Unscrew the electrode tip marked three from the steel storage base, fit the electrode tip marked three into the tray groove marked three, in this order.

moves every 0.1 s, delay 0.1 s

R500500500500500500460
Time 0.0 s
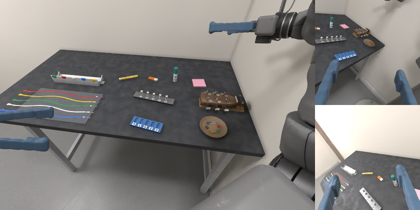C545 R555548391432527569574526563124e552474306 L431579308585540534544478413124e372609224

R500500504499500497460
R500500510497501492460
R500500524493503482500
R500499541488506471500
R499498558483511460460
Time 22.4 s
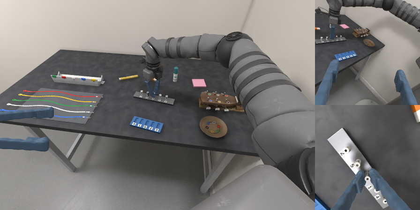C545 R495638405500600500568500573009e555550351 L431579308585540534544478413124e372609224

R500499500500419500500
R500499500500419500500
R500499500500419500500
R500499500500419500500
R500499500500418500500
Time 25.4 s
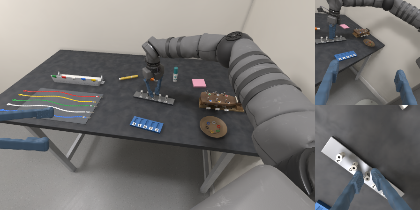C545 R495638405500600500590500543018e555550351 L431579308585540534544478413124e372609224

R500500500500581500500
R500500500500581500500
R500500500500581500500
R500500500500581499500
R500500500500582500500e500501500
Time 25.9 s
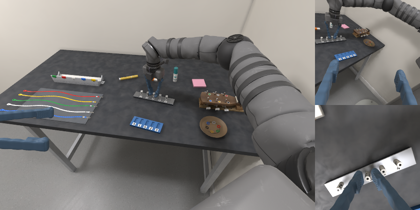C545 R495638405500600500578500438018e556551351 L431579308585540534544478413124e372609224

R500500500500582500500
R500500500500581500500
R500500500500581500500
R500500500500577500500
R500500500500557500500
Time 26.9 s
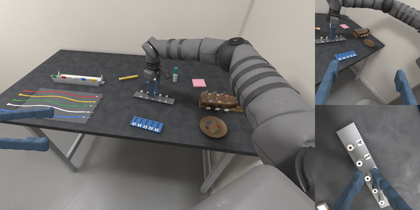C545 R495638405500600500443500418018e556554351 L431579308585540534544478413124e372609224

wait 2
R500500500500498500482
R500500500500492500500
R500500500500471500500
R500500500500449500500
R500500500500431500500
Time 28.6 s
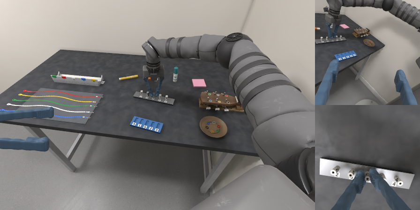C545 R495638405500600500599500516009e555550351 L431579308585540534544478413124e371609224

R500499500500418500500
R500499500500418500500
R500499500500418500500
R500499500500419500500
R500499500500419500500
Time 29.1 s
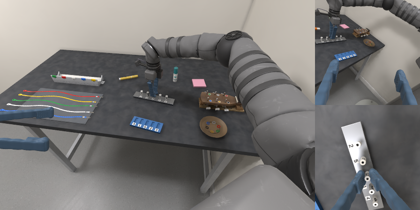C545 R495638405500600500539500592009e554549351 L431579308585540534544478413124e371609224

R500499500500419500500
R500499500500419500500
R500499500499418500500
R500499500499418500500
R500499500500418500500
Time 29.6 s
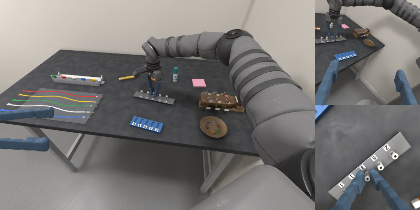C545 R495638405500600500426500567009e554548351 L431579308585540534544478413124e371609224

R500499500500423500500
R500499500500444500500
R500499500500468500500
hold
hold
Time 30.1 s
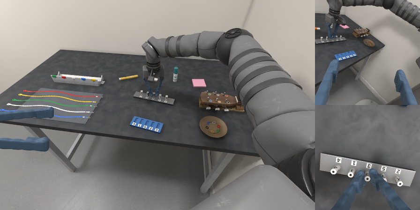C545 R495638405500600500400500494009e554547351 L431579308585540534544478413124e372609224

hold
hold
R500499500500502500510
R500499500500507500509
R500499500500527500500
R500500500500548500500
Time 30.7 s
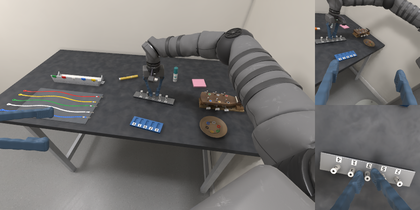C545 R495637405500600500400500494019e554547351 L431579308585540534544478413124e371609224

R500501500500565500500e499499500
R500501500500572500500
R500500500500574500500
R500500500500575500500
R500500500500576500500
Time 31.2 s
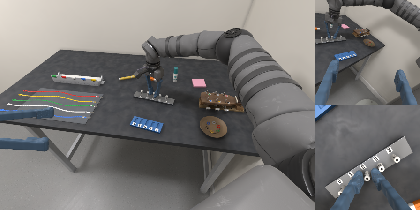C545 R495637405500600500432500574018e554547351 L431579308585540534544478413124e372609224

R500500500500576500500
R500500500500576500500
R500500500500576500500
R500500500500576500500
R500500500500575500500
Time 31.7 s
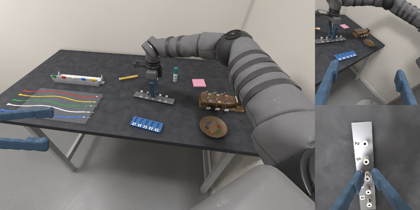C545 R495637405500600500530500595018e554548351 L431579308585540534544478413124e371609224

R500500500500575500500
R501501500500575500500
R500501500500576500500
R500500500500576500500
R499500500500576499500
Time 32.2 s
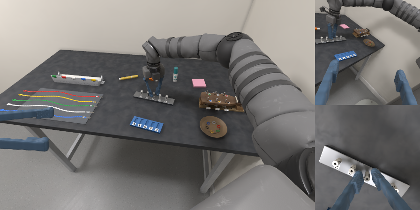C545 R495638405500600500595500532018e555550351 L431579308585540534544478413124e371609224

R500500500500576499500
R500500500500576500500
R500500499500576500500
R500500500500575500500e501501500
R500500500500575500500
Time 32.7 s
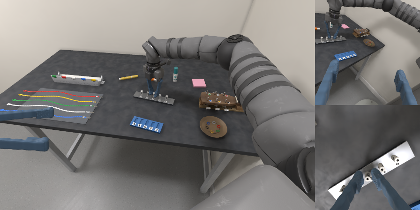C545 R495638405500600500575500434018e555552351 L431579308585540534544478413124e371609224

R500500500500576499500
R500500500500576500500
R500500500500576500500
R500500500500572500500
R500500500500553500500
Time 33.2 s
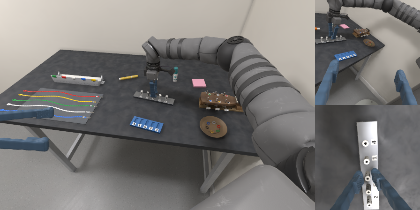C545 R495637405500600500471500404018e556553351 L431579308585540534544478413124e372609224

hold
hold
hold
hold
hold
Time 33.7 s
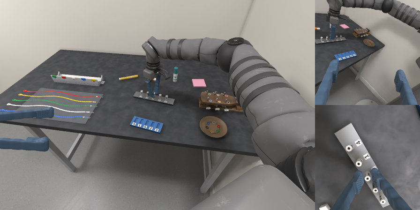C545 R495638405500600500439500421018e556554351 L431579308585540534544478413124e371609224

R500500500500498500482
R500500500500493500500
R500500500500473500500
R500499500500452500500
R500500500500436500500
R500500500500428500500
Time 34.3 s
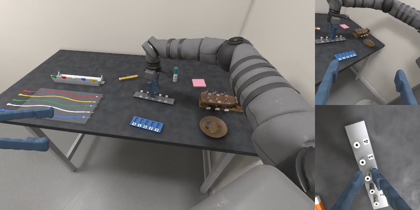C545 R495637405500600500467500406016e556553351 L431579308585540534544478413124e371609224

R500500500500426500500
R500500500500425500500
R500500500500424500500
R500500500500424500500
R500500500500424500500
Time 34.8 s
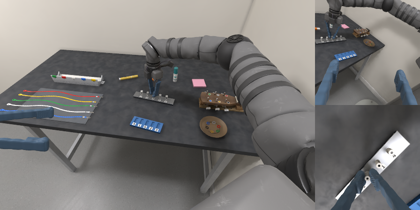C545 R495637405500600500555500416009e555552351 L431579308585540534544478413124e371609224

R500500500501424500500
R500500501501424500500
R500500501500424500500
R500500501500424500500
R500500501500424500500
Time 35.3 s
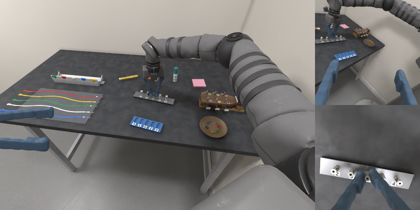C545 R495637405500600500599500516009e555550351 L431579308585540534544478413124e371609224

R500500501500424500500
R500500501500425500500
R500500500500425500500
R500500500500424500500
R500500500500424500500
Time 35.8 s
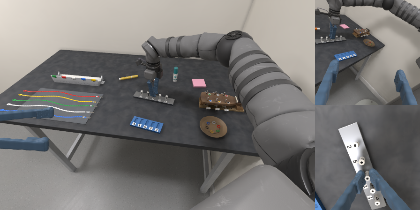C545 R495637405500600500536500593009e554549351 L431579308585540534544478413124e371609224

R500500500500424500500
R500500500500424500500
R500500500500424500500
R500500500499424500500
R500500500499425500500
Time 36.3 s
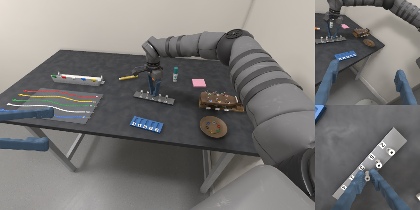C545 R495637405500600500445500584009e554548351 L431579308585540534544478413124e371609224

R500500500500425500500
R500500500500428500500
R500500500500447500500
hold
R500500500500488500500
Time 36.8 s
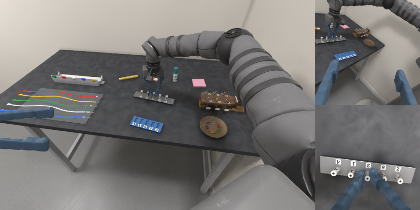C545 R495637405500600500400500496009e554547351 L431579308585540534544478413124e371609224

hold
hold
hold
R500500500500502500510
R500500500500508500509
R500500500500527500500
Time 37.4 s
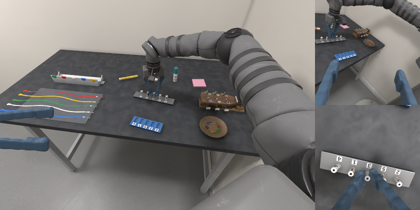C545 R495637405500600500401500490009e554547351 L431579308585540534544478413124e371609224

R500500500500549500500
R500500500500566500500e499498500
R500500500500574500500
R500500500500576500500
R500500500500577500500
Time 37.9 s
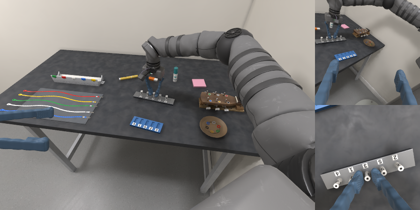C545 R495637405500600500414500551018e554547351 L431579308585540534544478413124e371609224

R500500500500577500500
R500500500500577500500
R500500500500577500500
R500500500500578500500
R500500500500578500500
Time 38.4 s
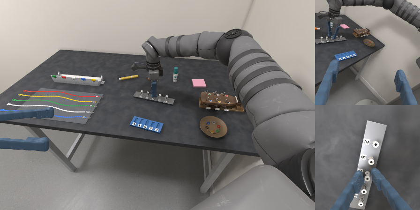C545 R495637405500600500502500600018e554548351 L431579308585540534544478413124e371609224

R500500500500578500500
R500500500500577500500
R500500500500577500500
R500500500500577499500
R500500500500578499500
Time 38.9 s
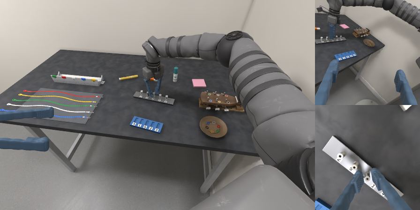C545 R495637405500600500589500546018e555549351 L431579308585540534544478413124e371609224

R499500500500578500500
R500500500501577500500
R500500500500577500500
R500500499500577500500
R500500500500578500500
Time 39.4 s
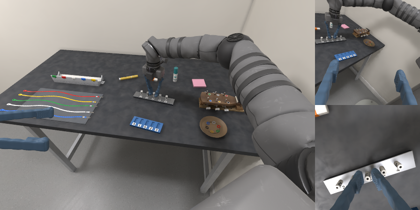C545 R495637405500600500583500444018e555551351 L431579308585540534544478413124e371609224

R500500500500578500500e500501500
R500500500500578500500
R500500500500577500500
R500500500500577500500
R500500500500573500500
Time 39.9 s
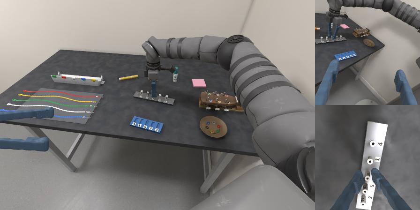C545 R495637405500600500491500400018e556552351 L431579308585540534544478413124e372609224

R500500500500554500500
R501500500500531500500
hold
R500500500
hold
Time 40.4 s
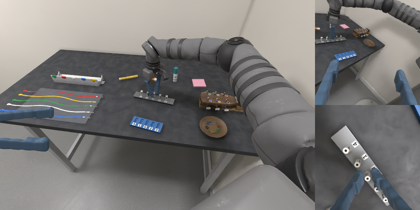C545 R495637405500600500430500429018e556553351 L431579308585540534544478413124e371609224

hold
R500500500500498500482
R500500500500492500500
R500500500500472500500
R500500500500450500500
R500500500500433500500
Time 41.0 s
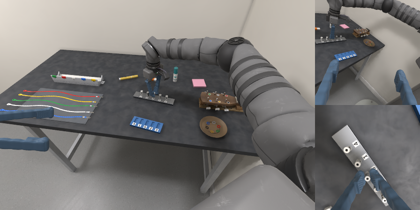C545 R495637405500600500436500423010e556553351 L431579308585540534544478413124e371609224

R500500500500426500500
R500500500500423500500
R500500500500422500500
R500500500500421500500
R500500500500421500500
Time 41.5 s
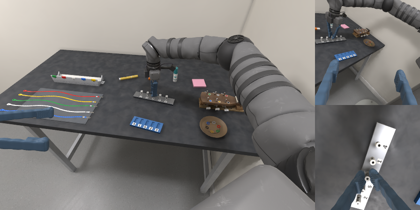C545 R495637405500600500528500404009e556552351 L431579308585540534544478413124e371609224

R500500500500421500500
R500500500500422500500
R500500500501422500500
R500500500500422500500
R500499500500421500500
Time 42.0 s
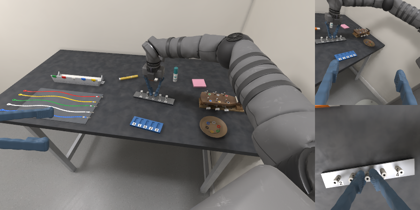C545 R495637405500600500595500470009e555550351 L431579308585540534544478413124e372609224

R500499500500421500500
R500499500500421500500
R500499500500421500500
R500499500500422500500
R500499500500422500500
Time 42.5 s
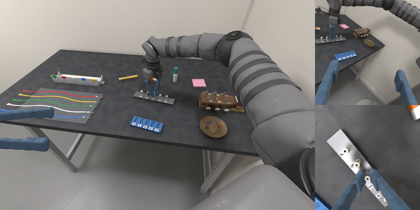C545 R495637405500600500563500578009e554549351 L431579308585540534544478413124e371609224

R500499500500422500500
R500499500500421500500
R500499500500421500500
R500499500500421500500
R500499500500422500500
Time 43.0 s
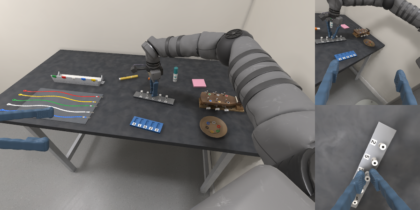C545 R495637405500600500471500596009e554548351 L431579308585540534544478413124e371609224

R500499500500422500500
R500499500499422500500
R500499500499425500500
R500500500500445500500
hold
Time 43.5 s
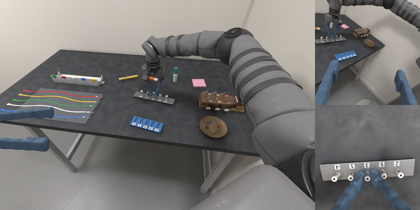C545 R495637405500600500402500520009e554547351 L431579308585540534544478413124e371609224

R500501500500487500500
hold
hold
hold
hold
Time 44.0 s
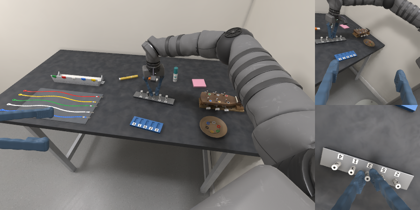C545 R495637405500600500402500482009e554547351 L431579308585540534544478413124e371609224

R500500500500500500510
hold
hold
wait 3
R500500500500508500500
R500500500500521500500
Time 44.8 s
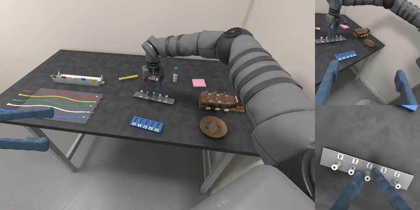C545 R495637405500600500402500482019e554547351 L431579308585540534544478413124e371609224

R500500500500538500500
R500500500500553500500
R500500500500564500500e500498500
R500500500500569500500
R500500500500571500500
